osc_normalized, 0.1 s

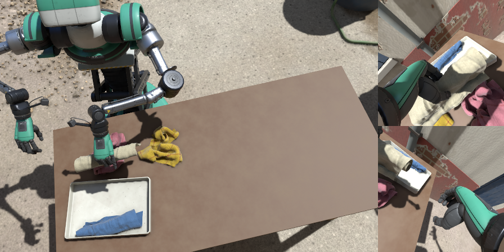R 503 -228 995, 14 0 -99, 99 1 14, 40, tips 15 19 124, 21 74 125, 4 74 125, -13 74 122, -28 77 109. L 585 56 974, 6 0 -100, -100 0 -6, 26, tips 19 -15 125, 20 -58 126, 3 -54 127, -12 -52 122, -28 -88 109. Base. Camera 1011 458 2154, -42 -4 -91, 5 100 -7

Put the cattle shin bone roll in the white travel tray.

[0.000, 0.000, 0.000, 0.000, 0.000, 0.000, 0.17, 0.000, 0.000, 0.000, 0.000, 0.000, 0.000, 0.000, 0.000, 0.000, 0.000, 0.000, 0.000, 0.000, 0.000, 0.000, 0.000, 0.000, 0.000, 0.000, 0.000, 0.000, 0.77, 0.000, 0.000, 0.000, 0.000, 0.000, 0.000, 0.000, 0.000, 0.000, 0.000, 0.000, 0.000, 0.000, 0.000, 0.000, 0.002, -0.035, -0.002]
